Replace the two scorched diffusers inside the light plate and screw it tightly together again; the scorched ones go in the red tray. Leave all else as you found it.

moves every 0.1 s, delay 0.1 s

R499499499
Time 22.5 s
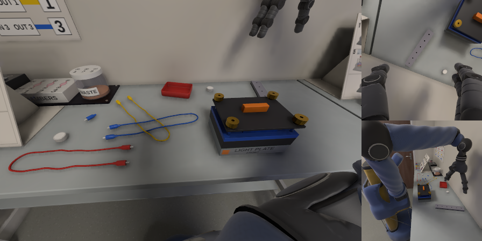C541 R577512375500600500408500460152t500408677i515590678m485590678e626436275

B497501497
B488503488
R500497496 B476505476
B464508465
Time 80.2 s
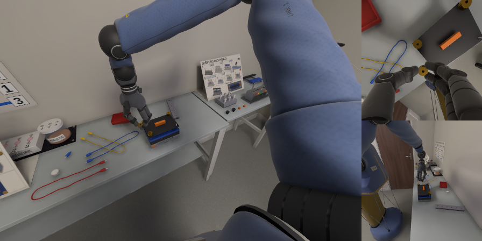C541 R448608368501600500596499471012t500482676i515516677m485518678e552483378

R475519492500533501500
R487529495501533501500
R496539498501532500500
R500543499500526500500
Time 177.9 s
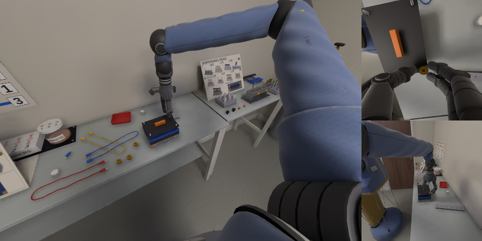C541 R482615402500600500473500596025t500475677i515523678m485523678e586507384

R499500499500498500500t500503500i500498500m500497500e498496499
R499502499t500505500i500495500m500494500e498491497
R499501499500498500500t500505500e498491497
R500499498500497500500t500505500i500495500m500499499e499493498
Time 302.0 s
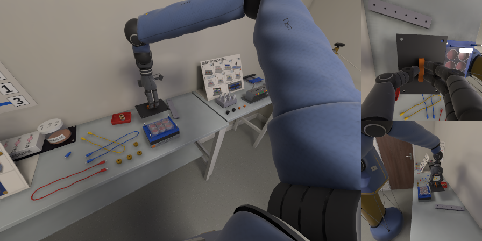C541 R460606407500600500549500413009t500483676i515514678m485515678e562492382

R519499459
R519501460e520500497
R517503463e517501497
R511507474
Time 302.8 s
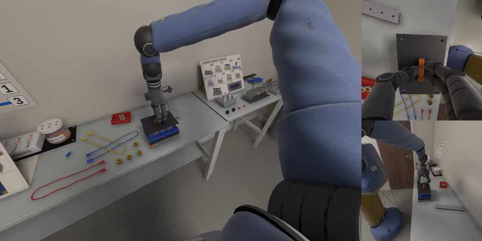C541 R472610383500600499549499413009t500483676i515514678m485515678e576493381

hold
R499498498
hold
hold
hold
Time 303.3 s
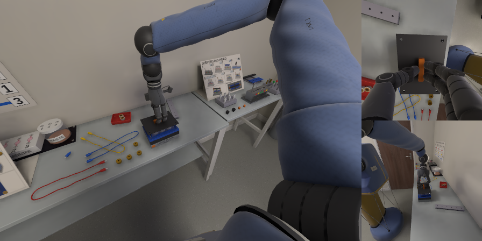C541 R472610383500600499549499413009t500483676i515513678m485515678e576493381

R500499498501501500500
R500501498501502500500
R500502498
R500502498
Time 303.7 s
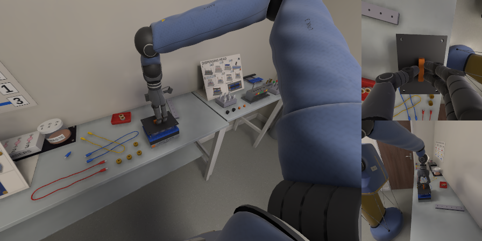C541 R472611383500600500547500412009t500483676i515513678m485515678e576493381

R500501498
R500501498
R499502498
R499503499
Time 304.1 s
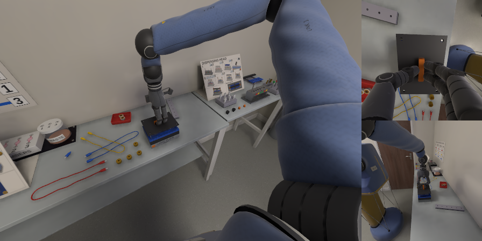C541 R473612382500600500547500412009t500483676i515513678m485515678e576494381

R500503499
R500504498
R499504498
R499504499
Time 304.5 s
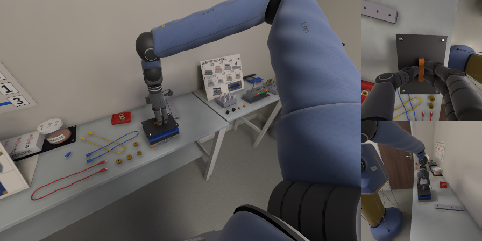C541 R473615382500600500547500412009t500483676i515513678m485515678e575495382

R500502499
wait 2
Rt500510496i500490496m500494498
Rt500503499i500497499m500498499
Rt500499500i500501500m500501500
Rt500498500i500502500m500502500
Rt500497500i500503500m500503500
Rt500496500i500504500m500504500
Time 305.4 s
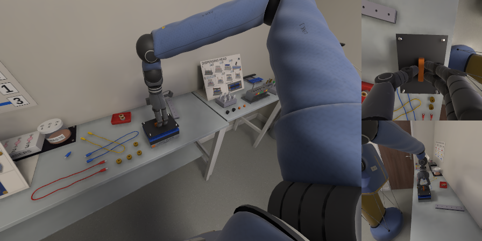C541 R473616383500600500547500412012t500481677i515515678m485516678e575496383

R499499498t500493500i500510500m500507500
Rt500495500i500508500m500507500
hold
hold
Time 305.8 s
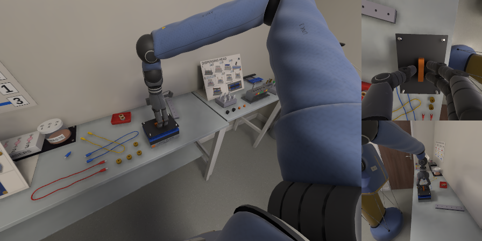C541 R473616382500600500547500412023t500475677i515521678m485521678e575496383

hold
hold
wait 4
R499491499
R498483498t500498500i500502500m500502500e502491496
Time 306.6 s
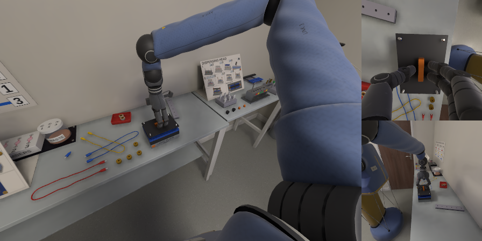C541 R473616382500600500547500412028t500474677i515524678m485525678e575496383

R493479491e497488495
R487481482i500502500e489490497
R477488473e479493500
R469495465499499500500e469495502
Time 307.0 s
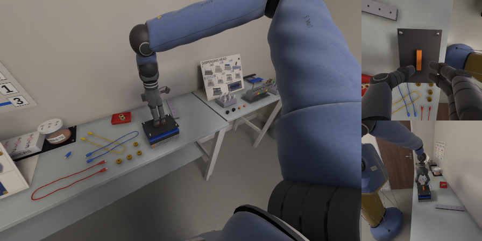C541 R468608378500600500547500412032t500472677i515526678m485526678e573491381

R467499461e464497502
R468499460500499500500e464498501
R468502460e462500501
R470508463
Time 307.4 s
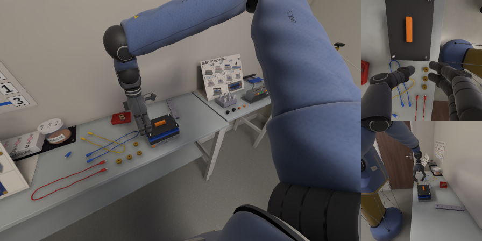C541 R455608361501600500548500412032t500472677i515526678m485526678e557488381

R480525475499499500500
R490540487
R497545495500499501500e488530513
R500542498e492527511
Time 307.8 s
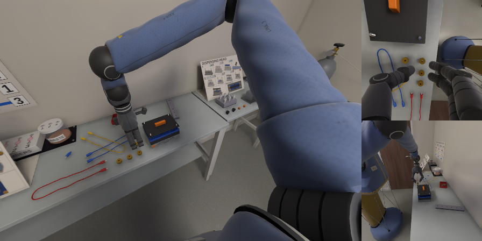C541 R447621352501600499549499413032t500472677i515526678m485526678e543494384

R500531498e495522509
R500520498e498516506
R500509499
R500502499
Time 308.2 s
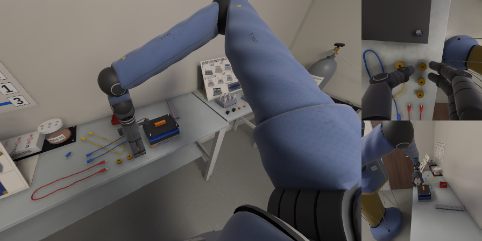C541 R447634352501600500549499413032t500472677i515526678m485526678e539503387

hold
hold
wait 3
R500504499
R500510499
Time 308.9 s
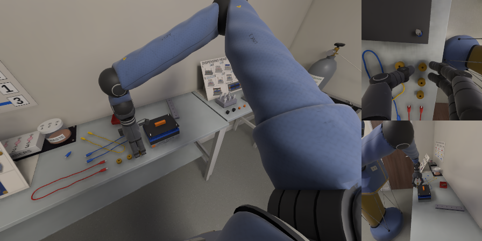C541 R447634352500600500549500413032t500472677i515526678m485526678e539504387

R500513499
R500511499
R500506498
hold
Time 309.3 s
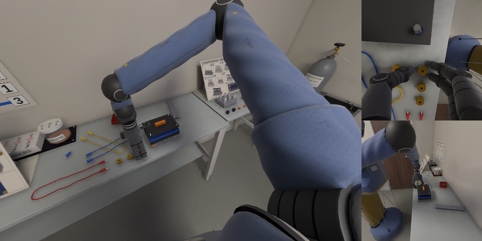C541 R447639352500600499549499413032t500472677i515526678m485526678e538508388

hold
R499499499t500505500i500495500m500496500
Ri500494500
Rt500505500m500496500
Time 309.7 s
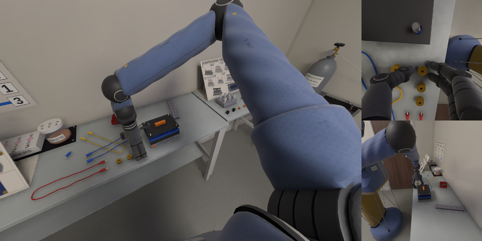C541 R447640352500600500549500413028t500474677i515525678m485525678e537508389

Rt500505500i500494500m500496500
Rt500505500i500494500m500496500
Rt500505500i500494500m500496500
Rt500505500i500494500m500496500
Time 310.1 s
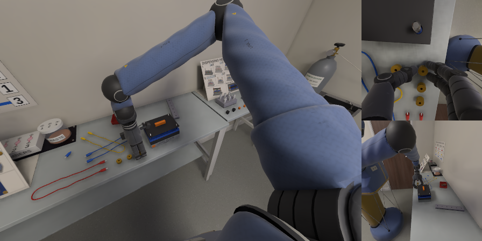C541 R447640352500600500549500413017t500480677i515518679m485520678e537508389

Rt500501499i500498499m500501500
Rt500505498i500495498m500497499
Rt500510495i500492496m500493497
Rt500514495i500490496m500490497
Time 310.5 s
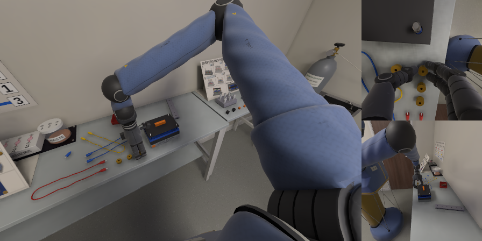C541 R447640352500600500549500413015t500481677i515516678m485520678e537508389

hold
Rt500512496m500491497
hold
hold
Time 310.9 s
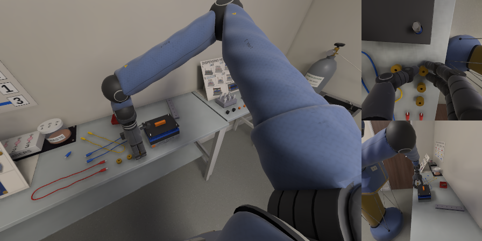C541 R447640352500600500549500413012t500483676i515516678m485519678e537508389

R500493499
R500485499
R499475499e507484495
R499466498500498500500e507478492
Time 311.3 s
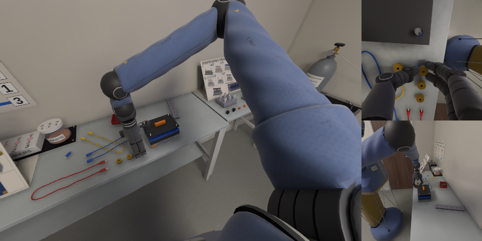C541 R447635352500600500549500413012t500483676i515516678m485519678e539506388

R499459498500487500500e510473490
R499456499500474500500e511470488
R501457500500468499500e512471487
R504461502499466499500e515473487
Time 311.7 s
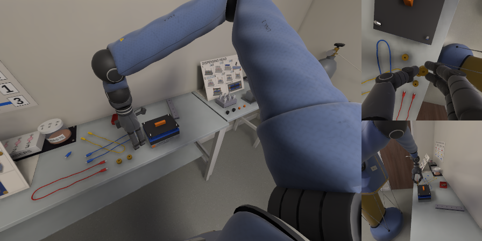C541 R447618352500600500571500429012t500483676i515516678m485519678e543494383

R512471507499466499500
R522482512500466500500
R531491516500465500500
R536497519500465500500e540496496
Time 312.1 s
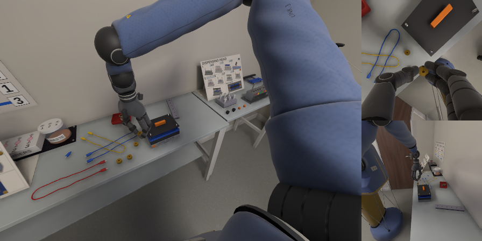C541 R455607356500600500597500475012t500483676i515516678m485519678e552484379

R537499520500466499500
R537498520500466499500
R536498520500465500500
R537499520501465500500e541502493
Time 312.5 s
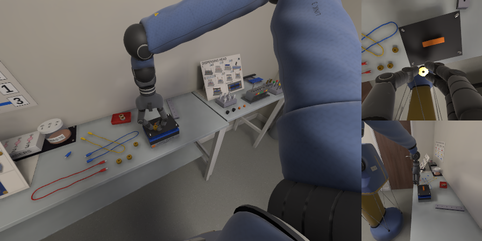C541 R471607366500600500596500528012t500483676i515516678m485519678e570483377

R538499519501466499500e539501492
R537498519500466499500e538503492
R536500519500468499500e537504491
R534501518501471499500
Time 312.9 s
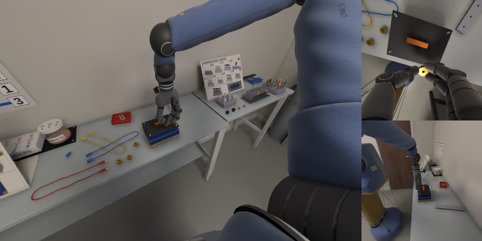C541 R488607375500600500569500573012t500483676i515516678m485519678e588484373

R522501512501477499500t500511496m500490496
R509501505500485500500
R501500500500493499500
R499499498501498499500
